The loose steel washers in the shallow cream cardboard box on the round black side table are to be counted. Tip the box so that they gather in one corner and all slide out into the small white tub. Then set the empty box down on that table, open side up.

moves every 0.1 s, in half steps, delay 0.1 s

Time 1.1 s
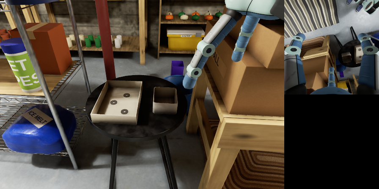C535 R538535312500600500436500577142t500418647i571541647m429541647e472419291

hold
R500504500
R500512500e500512500
R500522498e498524500
R498530498e498534500
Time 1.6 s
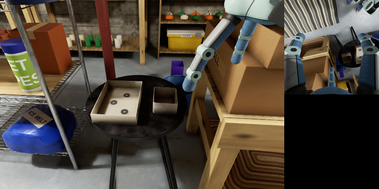C535 R538538312500600500436500577142t500418647i571541647m429541647e472422291

R498538500e498538500
R500548500e502544502
R502548500e504546502
R502546500e502544502
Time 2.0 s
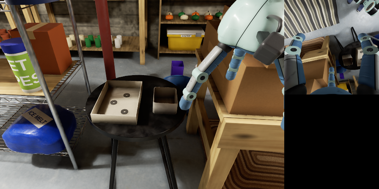C535 R538547312500600500436500577142t500418647i571541647m429541647e472429292

R500542502e500542502
R500544502e502542502
R500542500e502540502
R500538500e500538502
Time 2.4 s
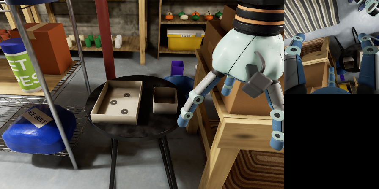C535 R538556312500600500436500577142t500418647i571541647m429541647e473438292

R500538500e500540502
R500544500e502542504
R502542500e502540504
R502536502e500538504
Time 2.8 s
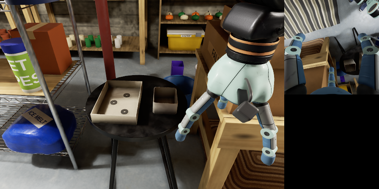C535 R538567312500600500436500577142t500418647i571541647m429541647e473449293

R500538502e500540504
R500540500e500540504
R500540500e500540504
R500540500e500540504
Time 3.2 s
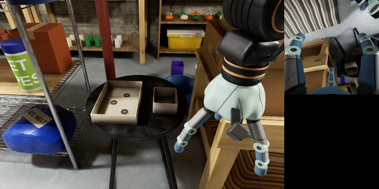C535 R539575312500600500436500577142t500418647i571541647m429541647e473458294

R500540500e500540504
R500540500e500540504
R500538500e500538504
R500536500e500536504
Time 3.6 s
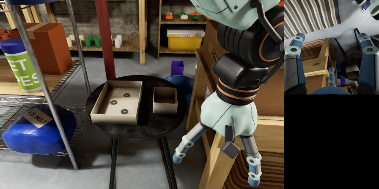C535 R539584312500600500436500577142t500418647i571541647m429541647e473467295

R498530500e498532502
R498522500e496526502
R500512498e498514500
R500506498
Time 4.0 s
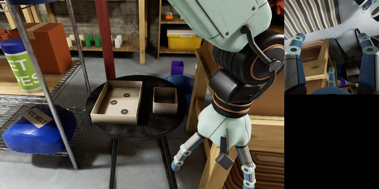C535 R538589312500600500436500577142t500418647i571541647m429541647e472472295

R500502500
hold
hold
R481504524498508502500t500504500i496498500m504498500
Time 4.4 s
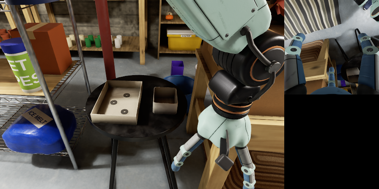C535 R538589312500600500436500577142t500418647i571541647m429541647e472472295

R457504549498516504500t500512500i490494500m510494500
R443504567498522504500i490494500m510494500
R436506574496528504500t500510499i491495499m509495499
R434506578494532505500t500507500i491495500m509495500
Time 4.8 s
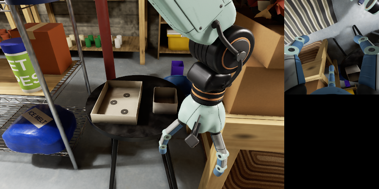C535 R529590323498600499447500585125t500429647i561535647m439535647e469471298

R433506582494532505500t500505500i490495500m510495500
R437506582496534504500t500505500i490494500m510494500
R442506579496534502500t500506500i490494500m510494500
R448506578496536500500t500508500i490494500m510494500
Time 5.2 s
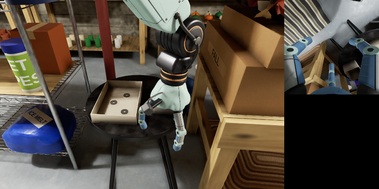C535 R512591343494600495473503596100t500438647i548528647m452528647e465471306

R454506576496536500500t500508500i490494500m510494500
R460506573496536500500t500508500i490494500m510494500
R467508568496534498500t500508500i490494500m510494500
R471506566496536498500t500509500i489494500m511494500
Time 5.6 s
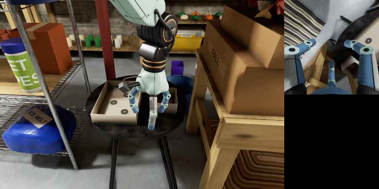C535 R503593359494600493500507600076t500448647i537521647m463521647e463474313

R477506561496536498500t500510500i489494500m511494500
R482506556496536496500t500512500i489494500m511494500
R484506554496536496500t500512500i494496500m506496500
R488508552496536496500t500512500i495497500m505497500
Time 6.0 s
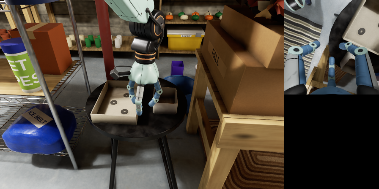C535 R498594371493599490527511596048t500461647i525514647m475514647e463479320

R491508547493536495500t500512500i497498500m503498500
R495506545495536494500t500502500i496498499m504498499
R497506543495536494500t500508497i487492495m513492495
R498508538495536494500t500503499i496498499m504498499
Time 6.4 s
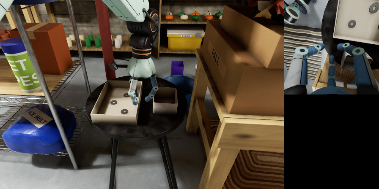C535 R497595382494599488553514584034t500470646i519511646m481511646e464485327

R500508538495536494500t500512497i489494495m511494495
R502506536495536494500t500501501i506504502m494504502
R502508536495536494500t500500501
R502508536495536494500t500497502
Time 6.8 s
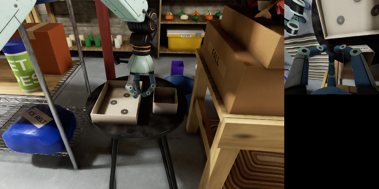C535 R497597390495599485575514565027t500476646i518510645m482510645e465491333

R502508536495536492500
R502508534495536492500
R502506532495536492500
R502506532495536492500
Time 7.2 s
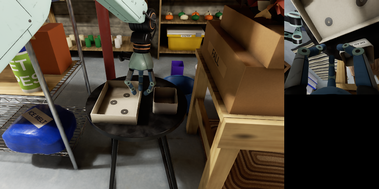C535 R497598397495598482590512541033t500475647i521512646m479512646e465498339

R500508532497534490500
R500508532497534490500
R500506532497536490500
R499508530497536490500
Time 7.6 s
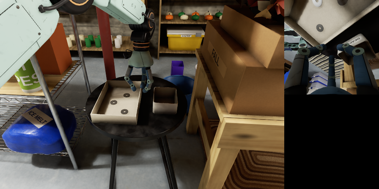C535 R497600403497598481598507519033t500475647i521512646m479512646e465504342

R499508528497534492500
R501506524499530492500
R500504518499522494500
R501502510500512496500
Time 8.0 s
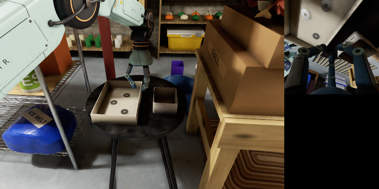C535 R497601409498598479600501494033t500475647i521512646m479512646e464511347

hold
hold
hold
R498518500
R498536498
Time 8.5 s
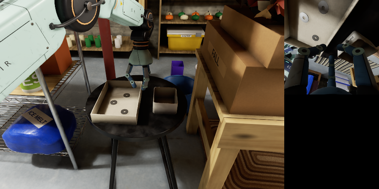C535 R497603410498598479600500491033t500475647i521512646m479512646e464514348

R498544498
R500546500
R500546500
R500542500
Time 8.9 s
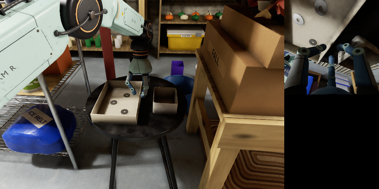C535 R497613410498598479600500491033t500475647i521512646m479512646e465519349

R498536500
R498532500
R494526501
R492518501
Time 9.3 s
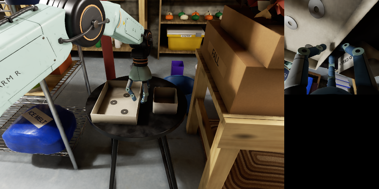C535 R497619410498598479600500491033t500475647i521512646m479512646e465522350

R494508501
R498504500
hold
hold
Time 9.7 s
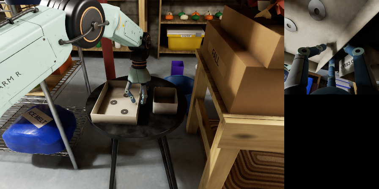C535 R496621410498598479600500491033t500475647i521512646m479512646e465523351

Rt500509500
Rt500514497
Rt500520490
Rt500521488
Rt500518489
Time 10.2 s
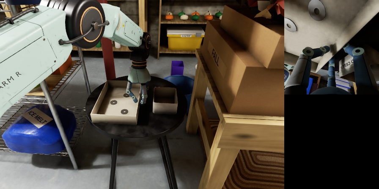C535 R496621410498598479600500491022t500492641i521512646m479512646e465523351

Rt500515491
Rt500514491
Rt500514490
Ri500495500m500496500
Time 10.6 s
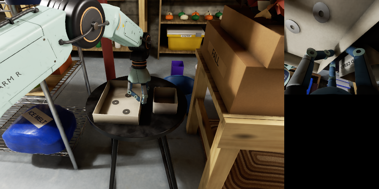C535 R496621410498598479600500491021t500501637i521517647m479516647e465523351

Rt500512491m500495500
Ri500493500m500494500
R500498500500500502500
hold
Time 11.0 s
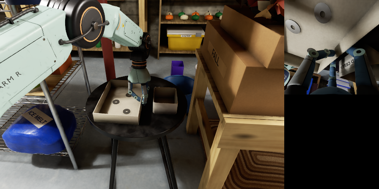C535 R496621410498598479600500491023t500503638i521518647m479517647e465523351

R500500500
R500498500
R500484500502500500500
R500466500506500501500
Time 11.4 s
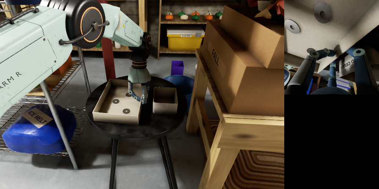C535 R496621410498598479600500491023t500503638i521518647m479517647e465521350

R504440504512496499500
R511418507518494496500
R515412512524494495500
R524416517525494493500
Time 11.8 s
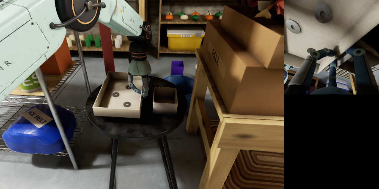C535 R497606411500600490600499494023t500503637i521518647m479517647e464506344

R530422521527494489500
R535426522527496487500
R541428524528496485500
R547432527530494483500
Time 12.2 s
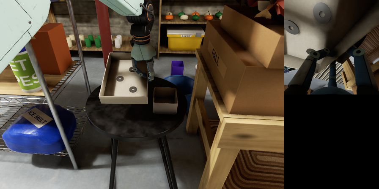C535 R505589417509599511600491496023t500503637i521518647m479518647e463494336

R549434527530492481500
R551438524528492479500
R553440524526492477500
R551444522523490475500
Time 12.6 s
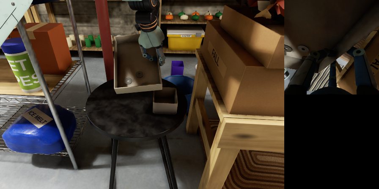C535 R516575423523592533597476499024t500504637i521517647m479519647e463487330

R549450521521488473500
R548454517521490473500
R546460515521490473500
R542466513523488473500
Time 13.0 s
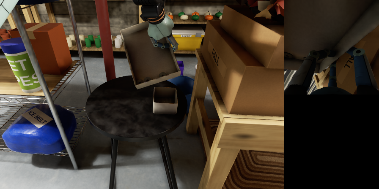C535 R527564428536579550591458501024t500504637i521517647m479519647e463484326

R537472510523488473500
R531476507523490475500
R520480502526490477500
R514486498526488479500
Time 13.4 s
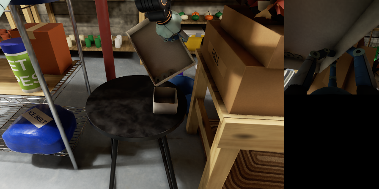C535 R535557431545560566581441499024t500504637i521517647m479519647e464482323

R507490493528486481500
R497494490528484485500
R490496483531484486500
R486498481531486490500
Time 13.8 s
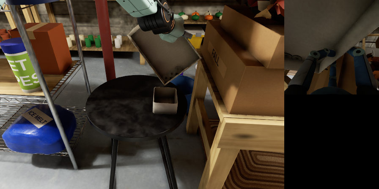C535 R536555430545541579573432494024t500504637i521517647m479519647e465481321

R488502481525488493500
R490502485518492496500
R495500491510496499500
hold
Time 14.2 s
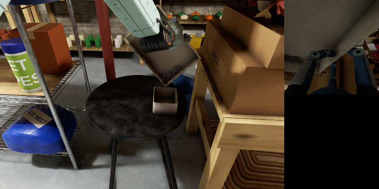C535 R533555426539522589570430487025t500504636i521517647m479519647e468482320

hold
hold
R494500503506492495500
R488502503511486493500
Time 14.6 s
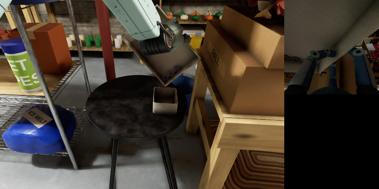C535 R533554426538521590570430487025t500505636i521517647m479519647e469482320

R485502494515486494500
R486498481520486496500
R493500471522490500500
R500504466522496502500
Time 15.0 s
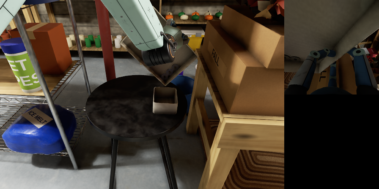C535 R530554424529508595568428485024t500504636i521517647m479519647e472485320

R500506466520498502500
R501508470518498502500
R503510472518498502500
R503510470520498500500
